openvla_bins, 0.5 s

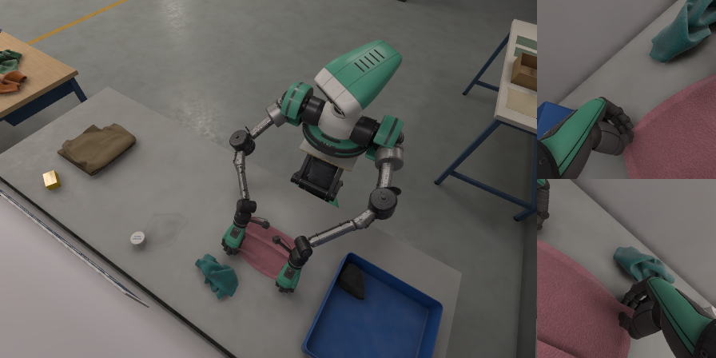R -133 297 1182, -4 56 83, -50 70 -50, 11, tips 16 38 121, 21 63 124, 4 65 124, -13 64 122, -28 66 109. L 59 412 1113, 0 50 87, 50 -75 43, 0, tips 16 -43 122, 21 -57 125, 4 -57 124, -12 -53 122, -27 -56 109. Base. Camera 1161, 5 -57 -82

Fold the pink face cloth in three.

130 126 130 128 128 128 0 128 132 128 128 124 127 128 124 127 128 124 128 128 124 128 128 128 128 128 128 128 0 128 128 128 128 128 128 128 128 128 128 128 128 128 128 128 128 128 128
